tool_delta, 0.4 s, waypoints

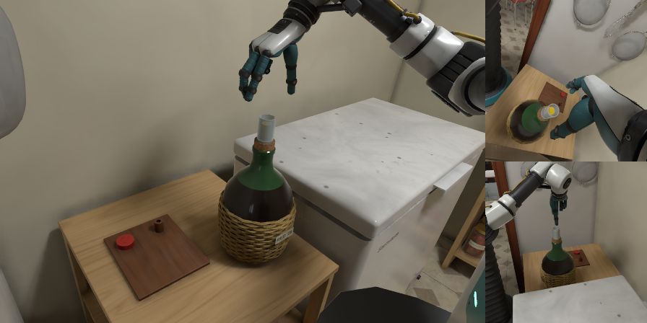R 70 193 632, -2 100 -2, -83 -2 -56, 96, tips 15 -11 123, 22 104 125, 5 97 126, -10 40 66, -22 39 60. Base. Camera 608, 4 49 87, 100 -7 0

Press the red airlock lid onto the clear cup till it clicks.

R496508502500500503491t500510501i502491501m502496499r500500500l501500499 B500500500
